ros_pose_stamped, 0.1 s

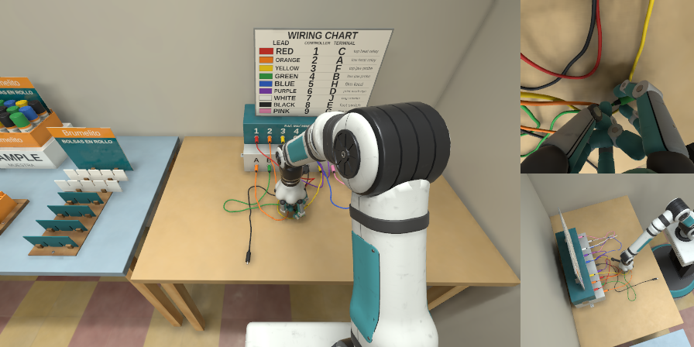R 541 81 857, -2 -8 -100, -100 1 2, 27, tips 0 25 105, 28 -9 146, 16 23 147, 4 -10 124, 23 9 78. Base. Head 0 45. Camera 24 187 1557, 71 0 -71, 0 -100 0
pose: {position: {x: 0.5406, y: 0.0807, z: 0.8567}, orientation: {x: 0.705, y: -0.708, z: 0.019, w: 0.036}}
gripper: {position: 0.0267}
thumb: {thumb_x: 0.0000, thumb_y: 0.0248, thumb_z: 0.1053}
index: {index_x: 0.0275, index_y: -0.0086, index_z: 0.1463}
middle: {middle_x: 0.0165, middle_y: 0.0226, middle_z: 0.1467}
ring: {ring_x: 0.0044, ring_y: -0.0105, ring_z: 0.1243}
little: {little_x: 0.0234, little_y: 0.0093, little_z: 0.0784}
base: {forward: 0.0000, left: 0.0000, turn_left: 0.000}
head: {pan: 0.001, tilt: 0.785}

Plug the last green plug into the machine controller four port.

pose: {position: {x: 0.5441, y: 0.0840, z: 0.8568}, orientation: {x: 0.688, y: -0.724, z: 0.022, w: 0.043}}
gripper: {position: 0.0347}
thumb: {thumb_x: 0.0000, thumb_y: 0.0277, thumb_z: 0.0994}
index: {index_x: 0.0273, index_y: -0.0086, index_z: 0.1463}
middle: {middle_x: 0.0172, middle_y: 0.0229, middle_z: 0.1470}
ring: {ring_x: 0.0120, ring_y: -0.0169, ring_z: 0.1127}
little: {little_x: 0.0211, little_y: 0.0069, little_z: 0.0917}
